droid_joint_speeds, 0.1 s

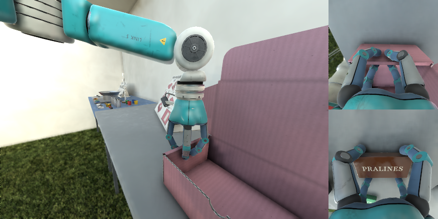R joints 52 75 -55 75 -92 81 -101, 488 -531 14, -1 0 -100, 35 -94 0, 91, tips 0 -53 123, 50 0 123, 0 51 123, -48 0 123. L joints 98 26 -89 95 -84 75 87, 409 7 64, -1 1 -100, 100 0 -1, 15, tips 0 13 124, 15 0 123, 0 -16 125, -16 0 124. Torso joints 365. Base. Head 10 14. Camera 170 16 225, 95 17 -25, 18 -98 0

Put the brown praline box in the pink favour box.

[0.00, 0.00, 0.00, 0.00, 0.00, 0.00, 0.00, 0.34, 0.000, 0.010, 0.000, -0.013, 0.000, 0.000, 0.000, -0.011, 0.000, 0.013, 0.000, 0.000, 0.00, 0.00, 0.00, 0.00, 0.00, 0.00, 0.00, 0.90, 0.000, -0.028, -0.002, 0.000, 0.000, 0.000, 0.000, 0.030, -0.008, 0.000, 0.000, 0.000, 0.000, 0.000, 0.000, 0.00, 0.00, 0.00]
